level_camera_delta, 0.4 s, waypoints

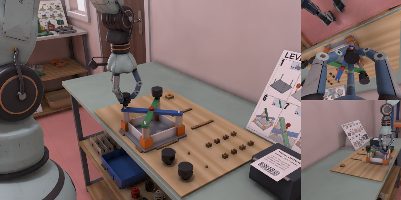R -99 368 828, 0 100 0, 36 0 93, 35, tips 0 -23 147, 23 13 146, -23 14 147. Base. Camera 517, -1 42 91, 100 3 0

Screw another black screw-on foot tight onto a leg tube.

R500505501500521500485t500507497i494496498m507495497
